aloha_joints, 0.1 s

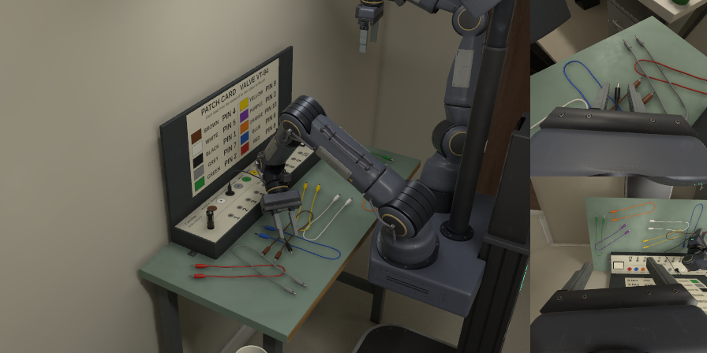R joints -30 7 -26 66 -18 108 -8, 394 -308 464, 0 0 -100, -10 100 0, 100. L joints -12 64 0 84 -35 90 -3, 394 185 50, -56 52 -64, 68 74 0, 32. Torso joints 517. Base. Camera -248 1397 1110, 43 -73 -53, -86 -51 0
[-0.213, 1.109, -0.003, 1.473, -0.611, 1.578, -0.057, 0.29, -0.517, 0.119, -0.456, 1.150, -0.310, 1.890, -0.134, 0.91, 0.517, 0.000, 0.000, 0.000]

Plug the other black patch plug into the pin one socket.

[-0.202, 1.104, -0.009, 1.513, -0.620, 1.544, -0.047, 0.22, -0.517, 0.119, -0.456, 1.150, -0.310, 1.890, -0.134, 0.91, 0.517, 0.000, 0.000, 0.000]
